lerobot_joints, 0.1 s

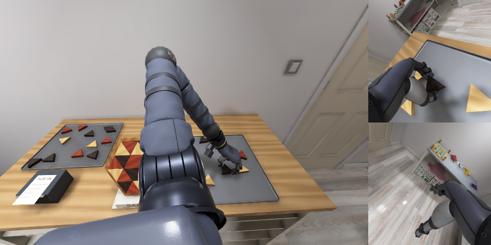R joints 97 38 -56 89 -114 103 -139, 598 -216 421, 0 0 -100, 100 0 0, 96, tips 15 -12 123, 21 106 124, 4 106 125, -13 107 122, -28 104 102. L joints 3 113 -54 121 4 7 73, 331 422 43, 0 0 -100, -85 53 0, 36, tips 15 -22 124, 24 -73 125, 6 -72 125, -9 -40 59, -21 -40 53. Torso joints 718. Base. Head 80 37. Camera 66 86 603, 14 78 -61, 98 -18 0
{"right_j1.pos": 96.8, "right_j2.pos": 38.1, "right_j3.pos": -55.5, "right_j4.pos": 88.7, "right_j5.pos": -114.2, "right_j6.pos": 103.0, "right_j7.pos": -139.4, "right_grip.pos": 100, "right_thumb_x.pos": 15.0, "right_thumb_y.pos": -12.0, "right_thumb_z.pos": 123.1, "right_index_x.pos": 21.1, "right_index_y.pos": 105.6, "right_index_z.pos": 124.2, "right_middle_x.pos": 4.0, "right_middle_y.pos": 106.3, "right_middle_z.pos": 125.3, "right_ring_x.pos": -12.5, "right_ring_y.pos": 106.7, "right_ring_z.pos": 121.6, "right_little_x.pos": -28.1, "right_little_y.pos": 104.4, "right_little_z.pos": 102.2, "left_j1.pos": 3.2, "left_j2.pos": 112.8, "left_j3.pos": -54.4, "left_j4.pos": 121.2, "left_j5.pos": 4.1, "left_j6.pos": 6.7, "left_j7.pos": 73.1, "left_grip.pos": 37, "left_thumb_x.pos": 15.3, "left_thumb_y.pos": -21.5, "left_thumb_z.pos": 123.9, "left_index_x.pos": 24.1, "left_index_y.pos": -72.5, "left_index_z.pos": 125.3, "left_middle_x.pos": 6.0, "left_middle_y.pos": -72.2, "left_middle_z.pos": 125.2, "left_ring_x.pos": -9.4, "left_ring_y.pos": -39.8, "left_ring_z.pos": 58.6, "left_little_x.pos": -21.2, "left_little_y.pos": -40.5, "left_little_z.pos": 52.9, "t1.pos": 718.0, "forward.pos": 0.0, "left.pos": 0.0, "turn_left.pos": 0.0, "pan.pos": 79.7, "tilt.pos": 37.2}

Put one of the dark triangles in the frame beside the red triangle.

{"right_j1.pos": 96.8, "right_j2.pos": 38.1, "right_j3.pos": -55.5, "right_j4.pos": 88.8, "right_j5.pos": -114.3, "right_j6.pos": 103.0, "right_j7.pos": -139.3, "right_grip.pos": 100, "right_thumb_x.pos": 14.9, "right_thumb_y.pos": -12.0, "right_thumb_z.pos": 123.1, "right_index_x.pos": 21.1, "right_index_y.pos": 105.6, "right_index_z.pos": 124.3, "right_middle_x.pos": 3.9, "right_middle_y.pos": 106.3, "right_middle_z.pos": 125.3, "right_ring_x.pos": -12.6, "right_ring_y.pos": 106.7, "right_ring_z.pos": 121.6, "right_little_x.pos": -28.2, "right_little_y.pos": 104.3, "right_little_z.pos": 102.2, "left_j1.pos": 14.7, "left_j2.pos": 117.6, "left_j3.pos": -63.9, "left_j4.pos": 125.6, "left_j5.pos": 11.9, "left_j6.pos": -1.1, "left_j7.pos": 77.6, "left_grip.pos": 22, "left_thumb_x.pos": 15.3, "left_thumb_y.pos": -30.9, "left_thumb_z.pos": 122.1, "left_index_x.pos": 23.1, "left_index_y.pos": -66.9, "left_index_z.pos": 124.5, "left_middle_x.pos": 6.3, "left_middle_y.pos": -66.7, "left_middle_z.pos": 123.9, "left_ring_x.pos": -10.0, "left_ring_y.pos": -40.2, "left_ring_z.pos": 57.7, "left_little_x.pos": -21.1, "left_little_y.pos": -41.0, "left_little_z.pos": 51.5, "t1.pos": 717.9, "forward.pos": 0.0, "left.pos": 0.0, "turn_left.pos": 0.0, "pan.pos": 79.7, "tilt.pos": 37.2}
